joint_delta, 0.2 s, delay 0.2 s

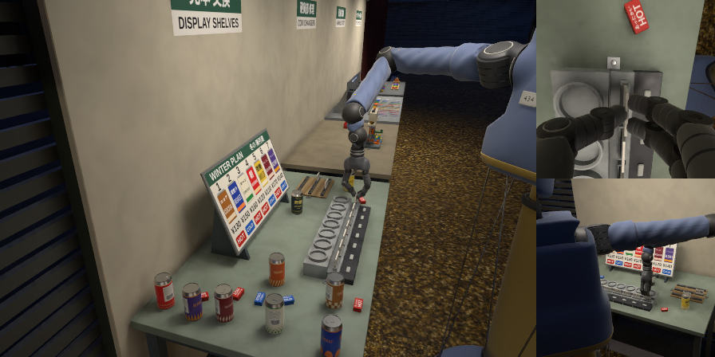R joints 64 90 -93 126 -66 -14 -16, 398 -555 101, -4 3 -100, -75 66 5, 0, tips 0 -10 174, 15 10 176, -15 11 176. Torso joints 905. Base. Camera 1284 726 797, -32 -87 -38, -94 35 -1

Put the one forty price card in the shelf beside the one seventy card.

R498499499498505500497500t500517491i500484493m500485494 B500500500
